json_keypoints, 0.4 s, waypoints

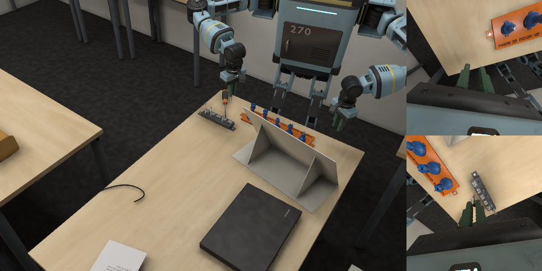R 424 -266 924, 1 0 -100, 84 -54 1, 8. L 403 215 868, 0 -1 -100, -71 -71 1, 21. Base. Camera 1688 98 1898, -67 -27 -69, -37 93 0
{"right": {"points": [423.5, -265.9, 1043.7, 412.4, -258.8, 923.6, 436.0, -273.8, 923.8]}, "left": {"points": [403.7, 216.1, 987.8, 388.9, 200.7, 867.9, 417.9, 229.7, 867.6]}, "base": [0.0, 0.0, 0.000]}

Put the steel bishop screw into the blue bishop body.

{"right": {"points": [396.4, -106.9, 1045.0, 386.6, -104.6, 925.0, 406.5, -107.2, 925.0]}, "left": {"points": [403.6, 218.1, 985.0, 388.6, 203.0, 865.1, 417.6, 232.0, 864.8]}, "base": [0.0, -0.1, 0.000]}
